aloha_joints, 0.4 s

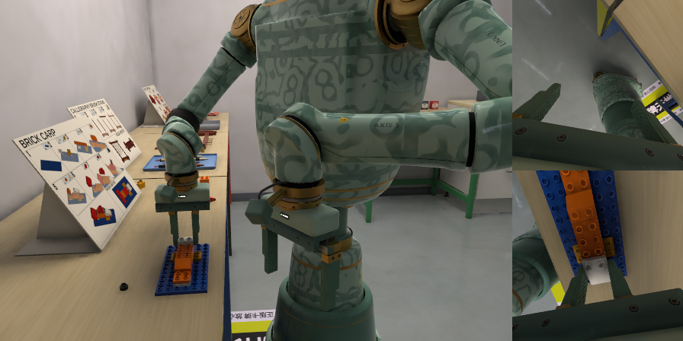R joints 36 26 -67 104 79 -116 45, 340 -97 43, 0 -1 -100, 86 -51 0, 31. L joints 39 56 -63 121 90 -106 92, 336 257 106, 0 0 -100, 0 -100 0, 110. Torso joints 452. Base. Camera 678 628 410, -57 -78 -26, -80 59 -2
[0.688, 0.986, -1.097, 2.109, 1.575, -1.842, 1.599, 1.00, 0.625, 0.447, -1.174, 1.823, 1.371, -2.021, 0.793, 0.28, 0.452, 0.000, 0.000, 0.000]

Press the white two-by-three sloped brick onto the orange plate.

[0.689, 0.984, -1.097, 2.105, 1.576, -1.842, 1.597, 1.00, 0.610, 0.440, -1.176, 1.790, 1.331, -1.980, 0.754, 0.19, 0.452, 0.000, 0.000, 0.000]
